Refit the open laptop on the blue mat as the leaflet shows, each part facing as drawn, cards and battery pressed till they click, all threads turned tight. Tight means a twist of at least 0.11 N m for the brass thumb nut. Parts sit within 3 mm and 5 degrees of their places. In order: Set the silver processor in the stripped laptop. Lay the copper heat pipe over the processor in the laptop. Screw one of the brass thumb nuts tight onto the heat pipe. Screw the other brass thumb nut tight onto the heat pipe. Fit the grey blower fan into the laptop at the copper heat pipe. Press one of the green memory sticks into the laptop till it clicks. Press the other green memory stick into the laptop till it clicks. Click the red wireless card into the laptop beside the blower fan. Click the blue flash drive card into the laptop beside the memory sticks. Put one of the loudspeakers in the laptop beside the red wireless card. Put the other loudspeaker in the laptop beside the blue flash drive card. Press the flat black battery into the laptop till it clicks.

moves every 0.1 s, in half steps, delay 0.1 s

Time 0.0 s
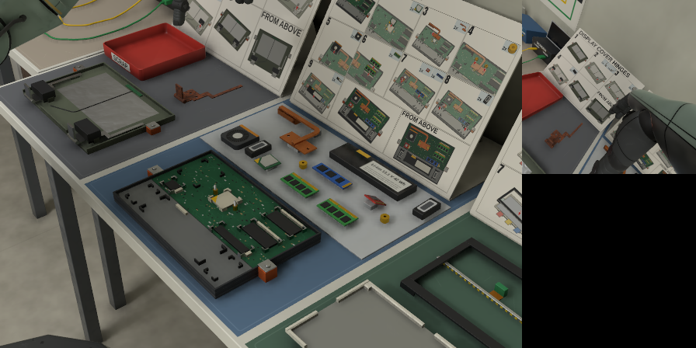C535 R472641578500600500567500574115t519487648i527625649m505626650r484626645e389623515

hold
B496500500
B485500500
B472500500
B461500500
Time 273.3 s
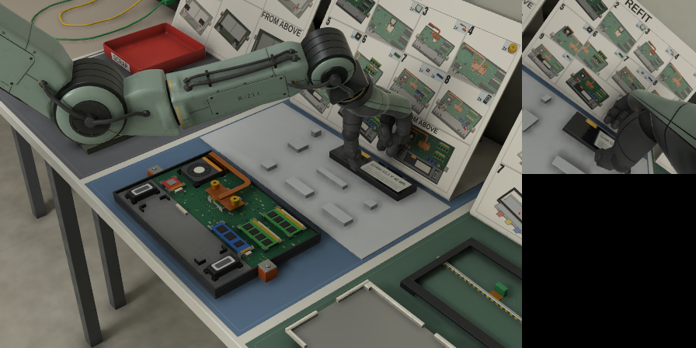C535 R542687525501600501579499561052t520521649i531592650m508592650r486548580e436638488

hold
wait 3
R500514498
R502526498498500498500
R500524498
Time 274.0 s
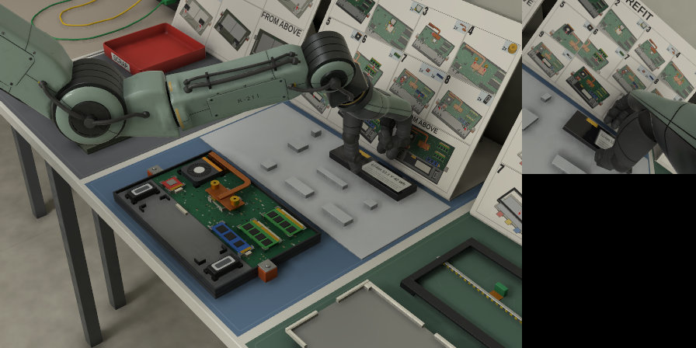C535 R542689525501600501579499561052t520521649i531592650m508592650r486548580e436638488

R500514500
R500510500
R500508500
hold
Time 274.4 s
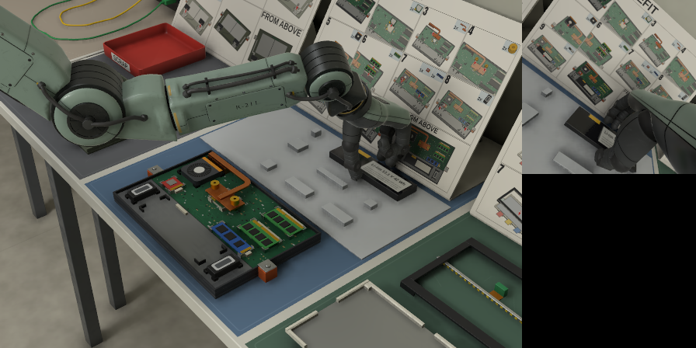C535 R542692525502600501579498561051t520521649i531592650m508591650r486548580e436638488

hold
Rt500502500i500497500m500499501
Rt500505500i500494499m500496500
Rt500505500i500494500m500495500
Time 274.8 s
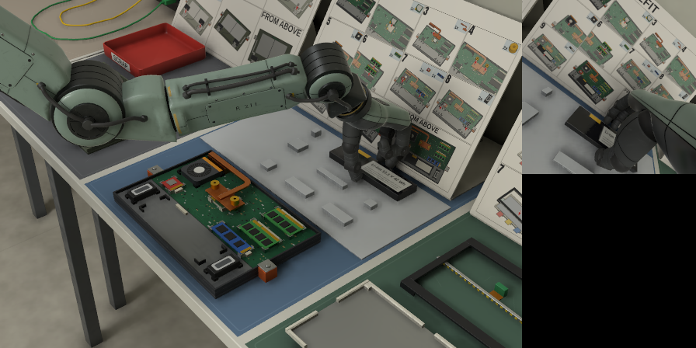C535 R542693525502600501579498561049t520522649i531590650m508590650r486548580e436638488

Rt500505500i500494500m500495500
Rt499500500i500499500m500499500
Rt500510499i499496499m500496499r500500498
Rt501519496i499491498m500492497r500500496
Rt502526493i499488497m500488496
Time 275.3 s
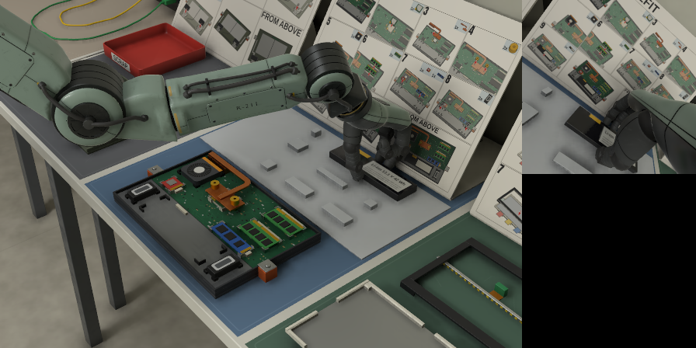C535 R542693525502600500579498561043t519525649i531587650m508587650r486548580e436638488

R500500500i499488497r500500496
Rt502525493i499486497m499487496r500500497
Rr500500497
Rr500501497
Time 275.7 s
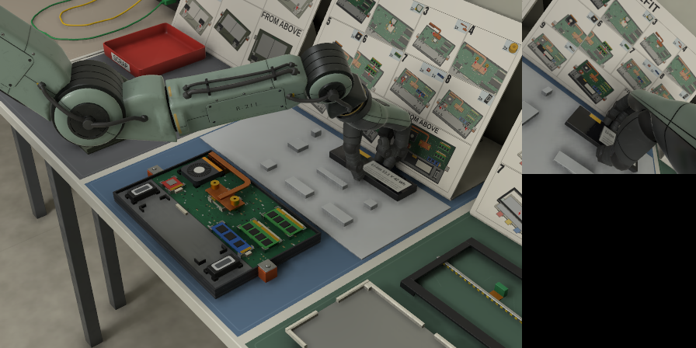C535 R542693525502600500579498561040t520527648i531586650m508586650r486549575e436638488

hold
R500496500r500501497
R498478500
R493460497r500501497
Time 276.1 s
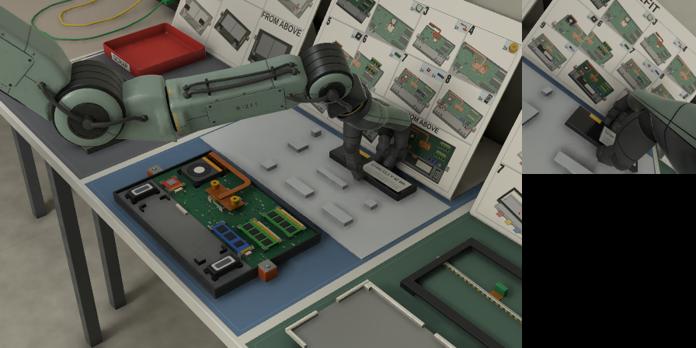C535 R542693525502600500579498561040t520527648i531586650m508586650r486550571e436638488

R472454487
R448458476
R427472466r500501499
R416486460
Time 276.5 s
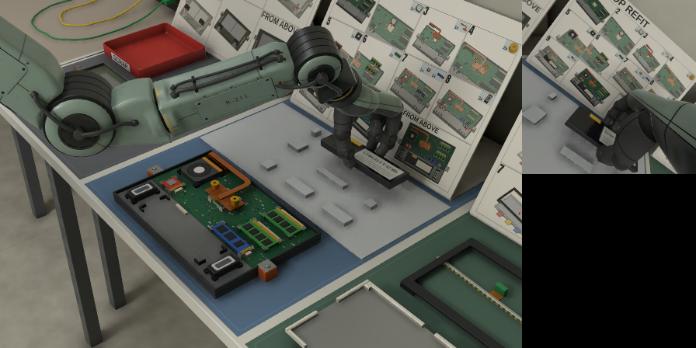C535 R537684522502600500579498561040t519527648i531586650m508586650r486551568e431643486

R409498456
R409500456
R409502456
R409502454
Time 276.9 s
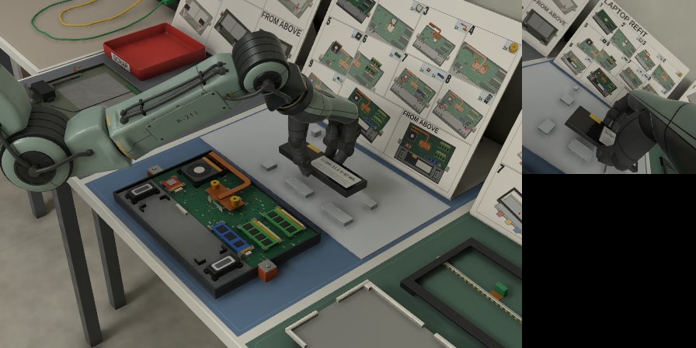C535 R518682512503600501579497561040t519527648i531586650m508586650r486551568e414655482

R409502456
R409500456
R409500456
R409500456
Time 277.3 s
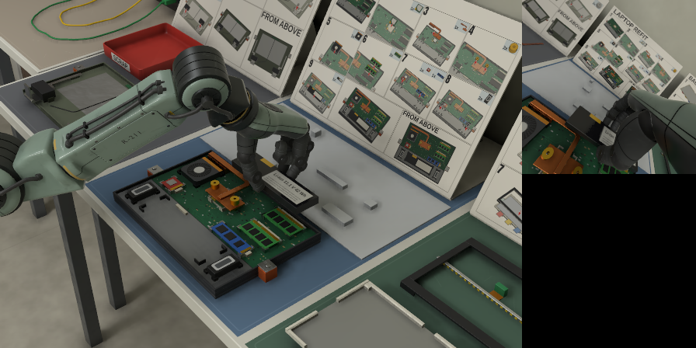C535 R498682502503600501579497561040t519527648i531586650m508586650r486551568e397662478

R409502456
R409502456
R412504459
R418510462
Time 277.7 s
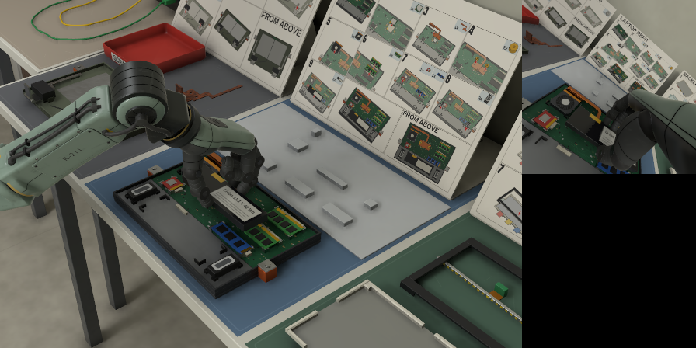C535 R478682493503600501579497561040t519527648i531586650m508586650r486551568e380666476

R440520472
R465530483
R485524491
R496510497
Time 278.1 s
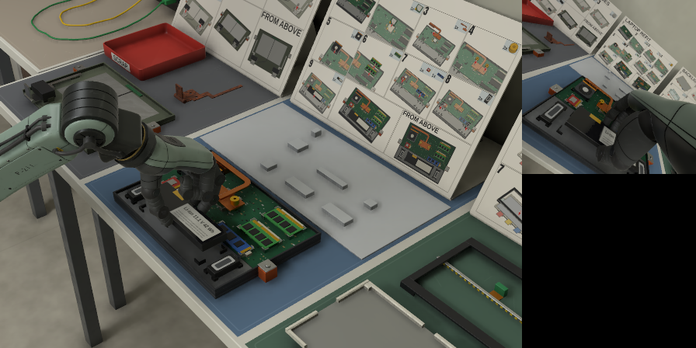C535 R464687486502600501579498561040t519527648i531586650m508586650r486551568e365667477

R498502500500500502500
hold
R500498500
hold
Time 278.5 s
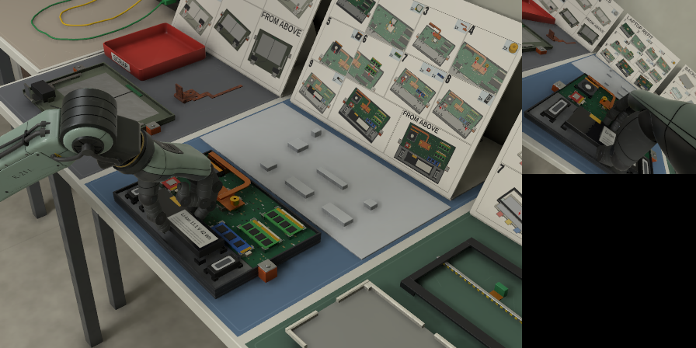C535 R464688486502600501579498561040t519527648i531586650m508586650r486551568e365667477

hold
hold
Rt503526494i498486497
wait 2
R500500500
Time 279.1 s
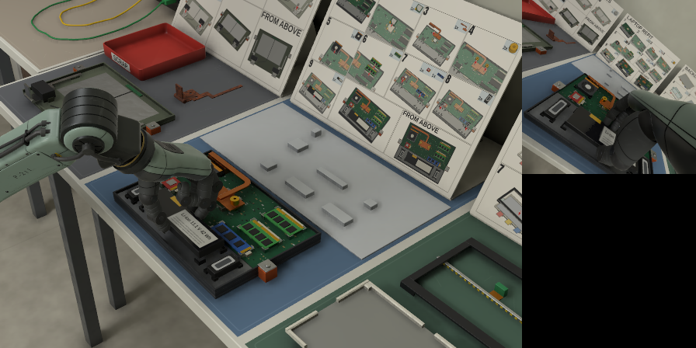C535 R464687486501600501579499561040t520527649i531586650m508586650r486551568e366667477

R498502500500498500500
R498506500
R500510500
R500508500
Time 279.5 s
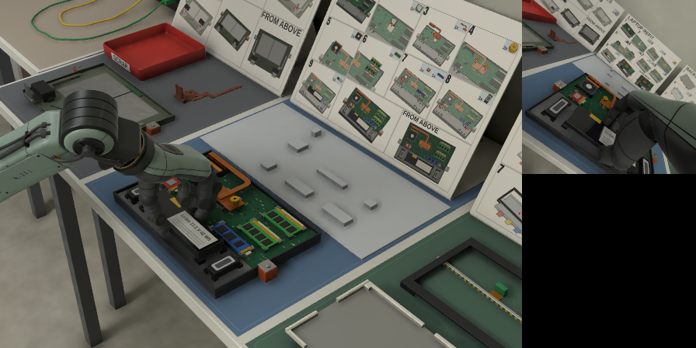C535 R464688486501600501578498562040t520527649i530586650m508586650r486551568e365667477

R500504500t502520496i499489498m500491498
Rt501507499i500496499m500497499
Rt500499500i500501500m500501500
hold
Rt500499500i500501500m500501500
Rt500499500i500501500m500501500
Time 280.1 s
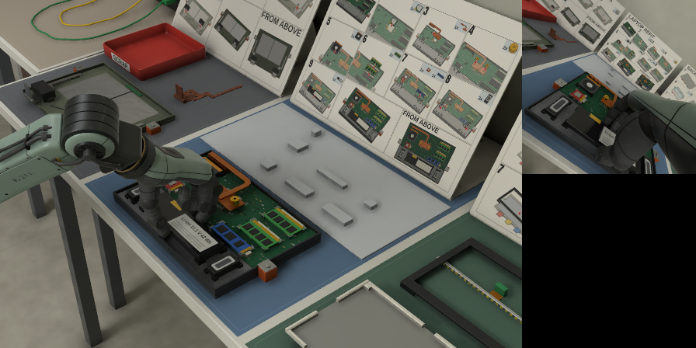C535 R464690486501600501579498562043t520526649i531588650m508588650r486551568e365667477

Rt500496500i500503500m500503500
Rt500495500i500503500
Rt500494500i500502500
Rt500494500
R498498498t500493501i500499500m500499500
R498486498
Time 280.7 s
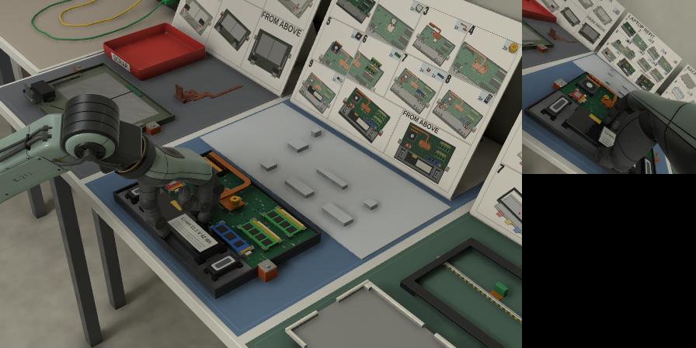C535 R464690486501600501579498562047t520525648i531591650m508590650r486551568e365667477

R498476500t500493501
R498482500r500499501
Rt500501500m500501500r500498506
Rt500503500r500497508
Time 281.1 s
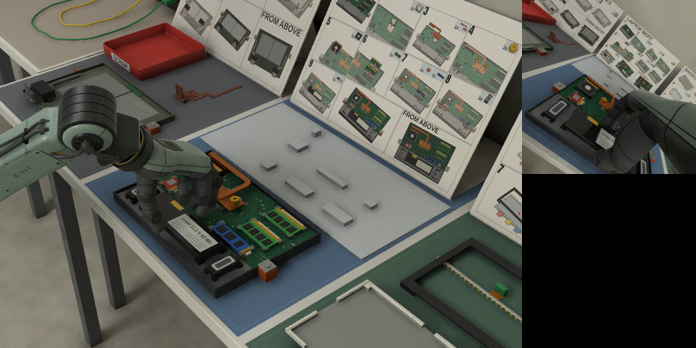C535 R464686486502600501579498562052t520518649i531590650m508589650r486551568e366667477

Ri500498500m500498500r500498510
Rt499506500i500494500m500494500
Rt499508500i500491500m500491500
Rt500511500i500490500m500490500
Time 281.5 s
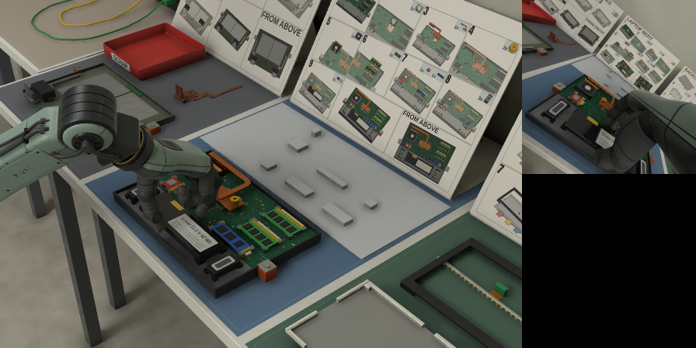C535 R464686486501600501579499562047t520522649i531587650m508587650r486548579e366667477

Rt500511500i500490500m500489500
Rt500511500i500494500m500495500
Rt500505500i500495500m500495500
Ri500499500m500499500
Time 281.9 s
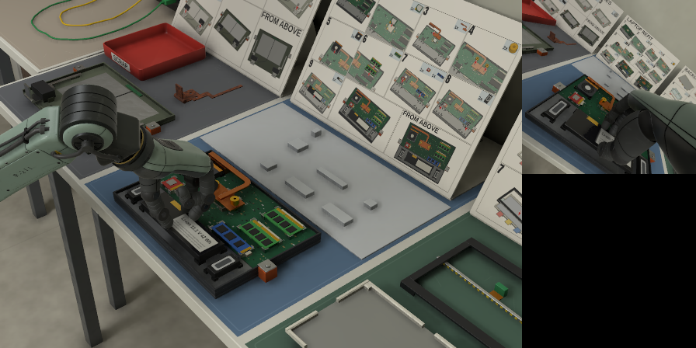C535 R464686486501600501579499562020t519536649i531575650m508575650r486548580e366667477

Rt500505498i500496499m500496499r500500499
Rt500503500i500499500m500499500r500500501
Rt500501500
Rr500500501
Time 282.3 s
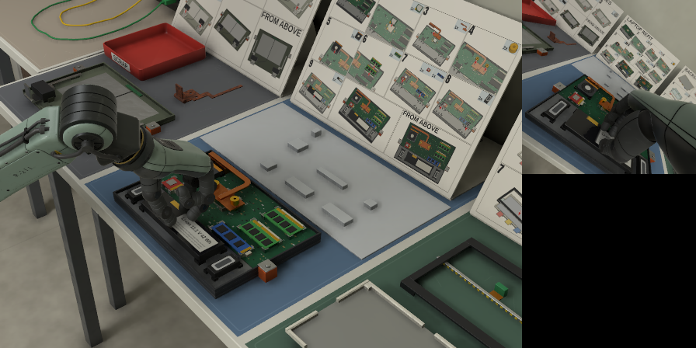C535 R464686486501600501579499562013t520540648i531572650m508572650r486548579e366667477

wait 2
R500504500
R500508500
R500512500
R500518500
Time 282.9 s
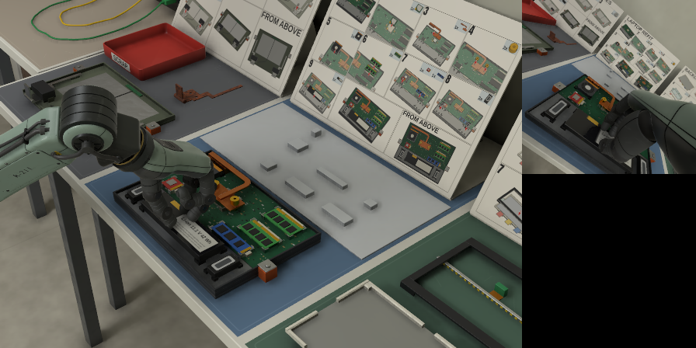C535 R464686486502600501579498562014t520539649i531573650m508573650r486548580e366667477

R500522500
R500524500
R502528502
R502532502
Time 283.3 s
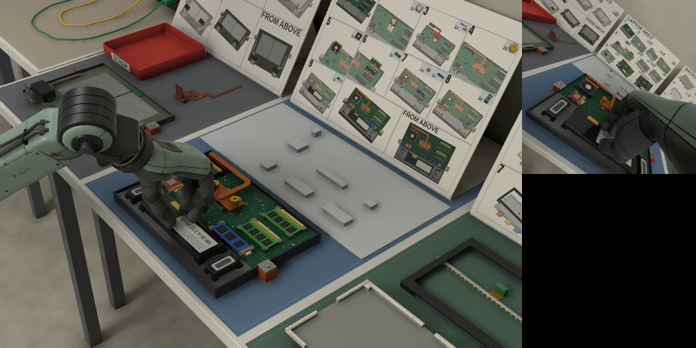C535 R463687485501600500579499562013t520540648i531573650m508573650r486548580e366667477

hold
Rt499500501
hold
Rt499499501
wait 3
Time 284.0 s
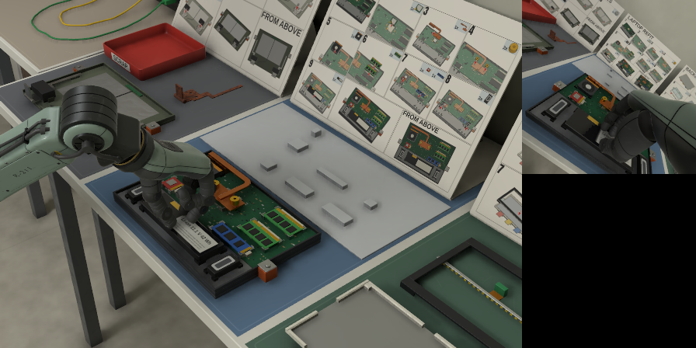C535 R463687485501600500579499562013t520540649i531573650m508573650r486548580e367667477

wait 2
R502522502t499497501i500502499m500501500
R502508502
R502482500t499492501i500505500m500505500
R500454500t499495501i500501501m500502500
R498426500t500496500i500503501m500504500
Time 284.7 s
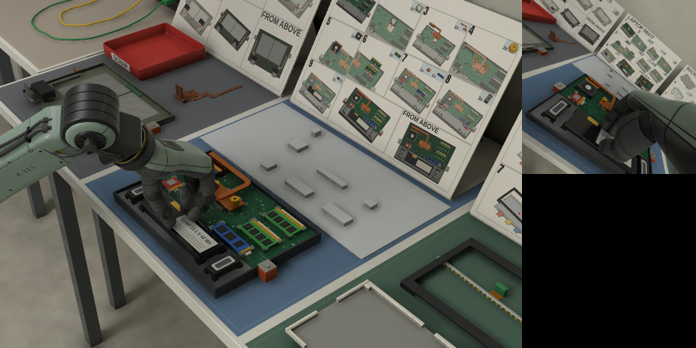C535 R464685486500600500579500562019t519537649i531575649m508575650r486548580e367667476

R498414500t501501499i500501500m500501500
R500420500t501498499i500504500m500504500
R502434500t501495500i500506500m500506500
R502462500t500492500i500507500m500507500
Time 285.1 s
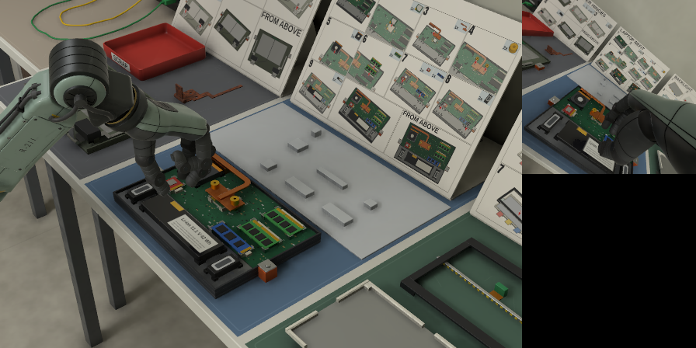C535 R463668486502600500579498562025t519534649i531578650m508578650r486548580e377666475

R500488500i500505500m500505500
hold
hold
hold
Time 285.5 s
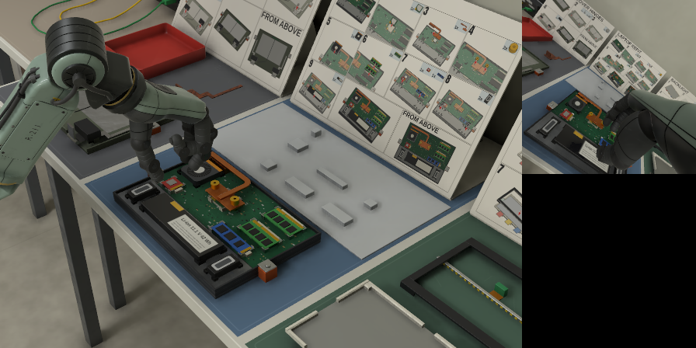C535 R463663486502600501579498562039t519527649i531585650m508585650r486548580e381666474

hold
hold
hold
R500500500
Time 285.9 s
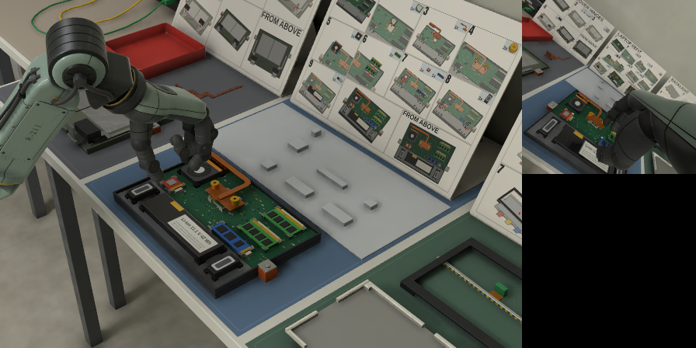C535 R464663486501600501579498562039t519527649i531585650m508585650r486548580e381666474

hold
hold
hold
hold
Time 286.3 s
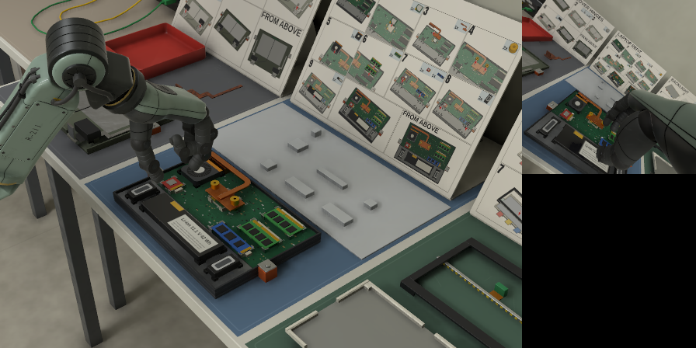C535 R464663486501600501579499562039t519527649i531585650m508585650r486548580e381666474

done
